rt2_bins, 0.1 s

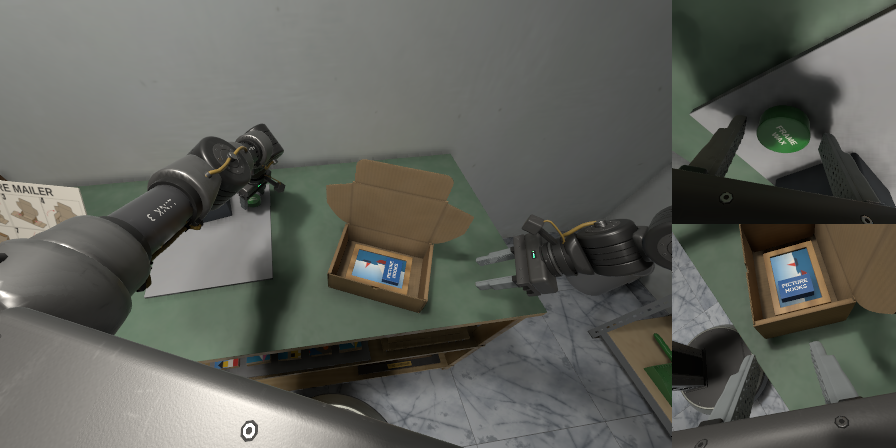R 480 -211 980, 3 63 -77, 100 -5 0, 50. L 674 456 831, 10 32 -94, -95 30 0, 72. Base. Head 15 52. Camera 123 19 1514, 59 16 -79, 26 -97 0

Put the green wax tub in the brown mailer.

0 128 128 128 128 128 128 139 128 128 128 128 128 128 89 128 128 128 128 128
